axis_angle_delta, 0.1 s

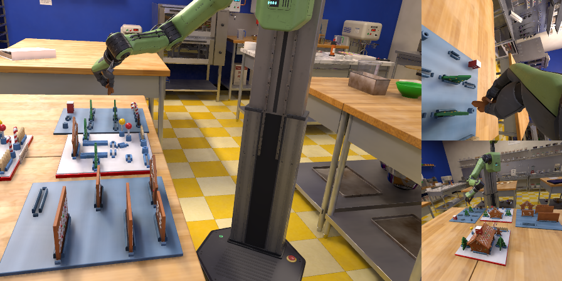R 294 -572 152, -57 -8 -81, 5 -100 6, 1, tips 15 38 124, 23 53 125, 6 55 125, -10 42 56. Base. Camera 1378 276 471, -87 -33 -36, -39 92 8

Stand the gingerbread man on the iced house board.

position: 0.0 0.0 0.0; gripper: 0.0; thumb: 0.2 2.0 -0.8; index: -0.2 -1.1 -0.5; middle: 0.0 -0.8 -0.4; ring: 0.0 0.0 0.1
base: 0.0 0.0 1.3
